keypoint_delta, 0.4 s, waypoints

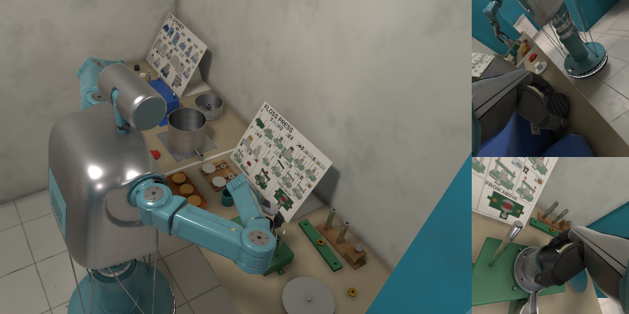R 209 1143 900, 0 100 -2, 100 0 4, 61, tips 15 9 124, 24 85 125, 6 86 125. L -404 1249 1585, 1 100 -1, -53 1 85, 66, tips 15 -7 125, 24 -88 125, 6 -89 125. Base. Camera 1264, 7 68 73, 100 -10 0

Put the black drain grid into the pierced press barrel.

R500499501515501500486501499t500518498i499492500m500490499 L500500500503500493497500507t500497500i500506500m500506500 B500500500
